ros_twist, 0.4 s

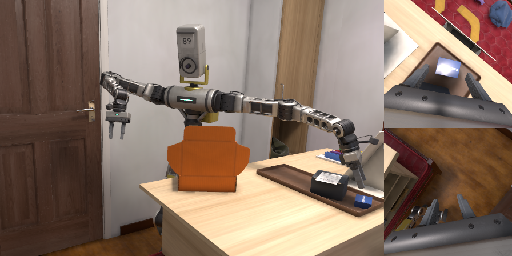R 408 -212 137, 29 12 -95, 38 -92 0, 45. L 230 850 94, 0 41 -91, 100 0 0, 89. Base. Camera 1534 862 507, -85 -49 -20, -51 86 4

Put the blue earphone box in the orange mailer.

right_twist: {linear: {x: 0.000, y: 0.000, z: 0.000}, angular: {x: 0.00, y: 0.00, z: 0.00}}
right_gripper: {position: 0.045}
left_twist: {linear: {x: 0.008, y: -0.004, z: -0.079}, angular: {x: 0.00, y: 0.00, z: -0.02}}
left_gripper: {position: 0.089}
cmd_vel: {linear: {x: 0.000, y: 0.000}, angular: {z: 0.000}}
